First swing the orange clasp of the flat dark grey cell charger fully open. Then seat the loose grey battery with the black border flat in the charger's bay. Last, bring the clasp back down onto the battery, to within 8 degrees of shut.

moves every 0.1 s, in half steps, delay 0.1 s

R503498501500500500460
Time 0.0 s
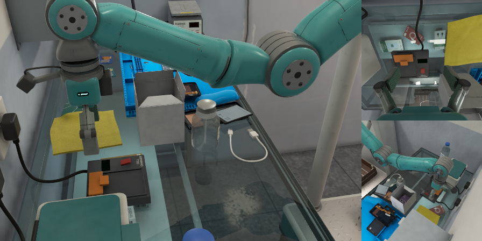C533 R462603386500600500480500598096

R504500492498500507460
R508502480497500518460
R520506470495500535500
R534510463490500554500
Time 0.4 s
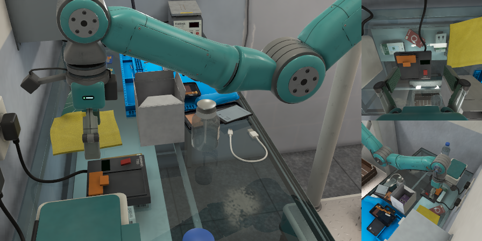C533 R463603383490600498480500598096

R545512464486500561500
R551512470487500563500
R546508481489500556500
R534504489490500541460
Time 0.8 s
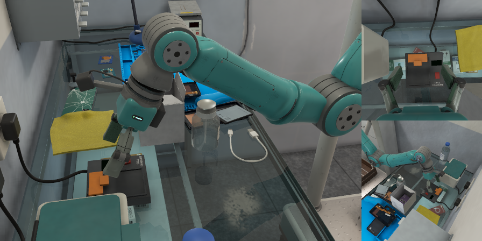C533 R473606376448585490481499598080

R521502493494500527466
R513502496497500516500
R508500499499500509500
hold
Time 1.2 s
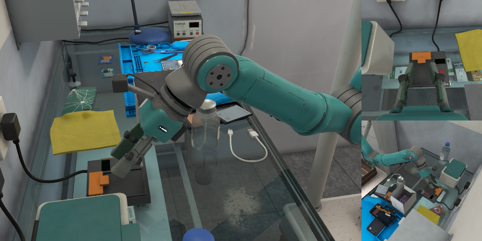C533 R477607375434574487481500598037

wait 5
R503496501
hold
R503496501
hold
hold
R496504499499498503500
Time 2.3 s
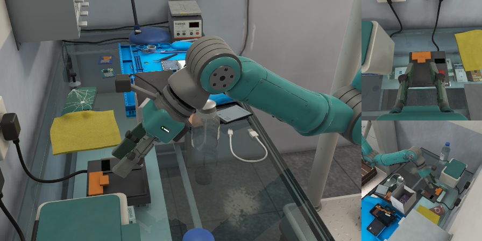C533 R477607375433573487481500598037

R489514497
R482520497499500504500
R480522496497500505500
R482520497
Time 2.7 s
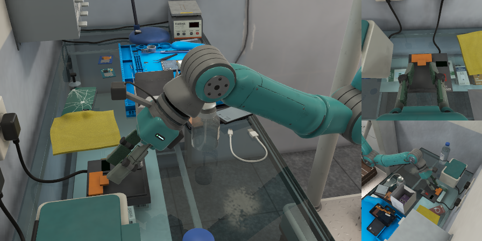C533 R474611374431571486480500598037

R485514499499500503500
R491510499
R496504499
R498500501
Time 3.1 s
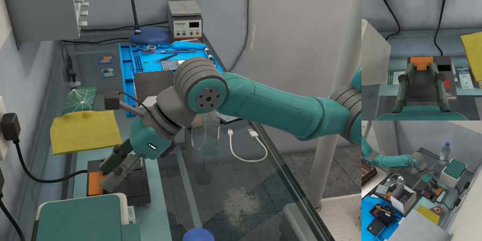C533 R471615373431571485480501598037

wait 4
R503498501500500500486
hold
hold
R500496500
